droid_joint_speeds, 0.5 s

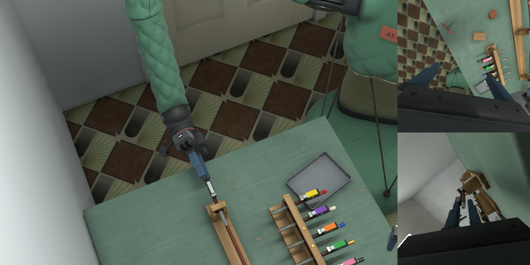R joints -32 129 -24 125 -90 -67 113, 621 -458 77, 79 61 0, -24 31 -92, 19. L joints 111 32 -92 94 108 -97 62, 789 78 316, 0 0 -100, 0 -100 0, 110. Torso joints 554. Camera 1332 -171 1693, -45 -18 -87, -27 96 -6

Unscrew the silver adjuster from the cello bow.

[-0.01, 0.01, 0.00, 0.01, 0.01, -0.02, -0.57, 0.94, 0.00, 0.00, 0.00, 0.00, 0.00, 0.00, 0.00, 0.00, -0.001]
